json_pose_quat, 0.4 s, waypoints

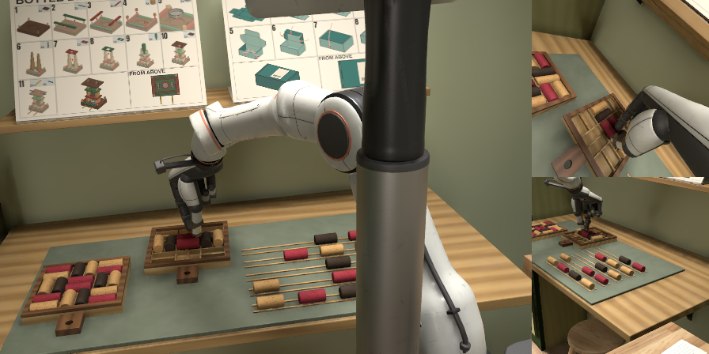R 724 232 85, 1 -2 -100, 97 25 1, 0, tips 22 50 176, 23 82 178, 9 62 105, -14 57 94, -30 56 84. Base. Camera -401 340 629, 90 -23 -36, -27 -96 -6
{"arm": {"position": [0.724, 0.232, 0.085], "rotation": [0.011, 0.612, 0.791, -0.003], "gripper": 0.000, "thumb": [0.022, 0.050, 0.176], "index": [0.023, 0.082, 0.178], "middle": [0.009, 0.062, 0.105], "ring": [-0.014, 0.057, 0.094], "little": [-0.030, 0.056, 0.084]}, "base": [0.000, 0.000, 0.000]}

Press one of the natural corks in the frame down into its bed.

{"arm": {"position": [0.753, 0.290, 0.080], "rotation": [0.004, 0.721, 0.693, 0.001], "thumb": [0.021, 0.051, 0.176], "index": [0.023, 0.083, 0.178], "ring": [-0.014, 0.058, 0.094]}}
